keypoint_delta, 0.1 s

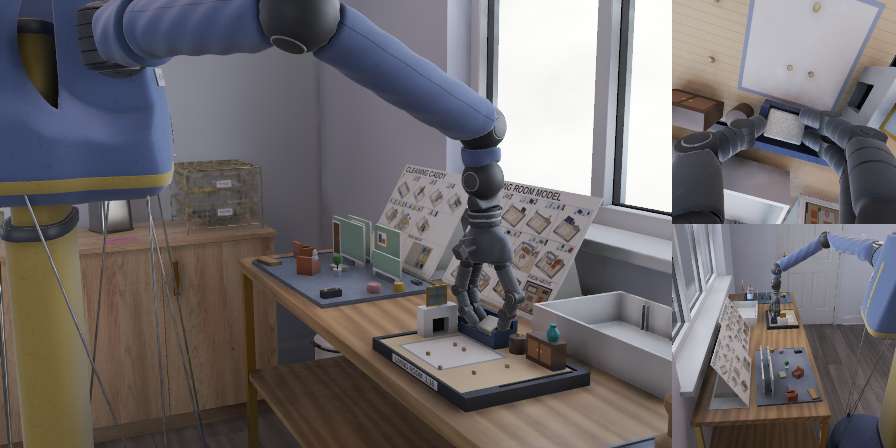R 282 432 1377, 6 100 -1, -59 4 80, 42, tips 0 -33 176, 15 28 177, -15 34 178. Base. Camera 508, 0 18 98, 100 2 0

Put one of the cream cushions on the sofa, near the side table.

R500501500503499496498499504t500497500i500503500m500503500 B500500500
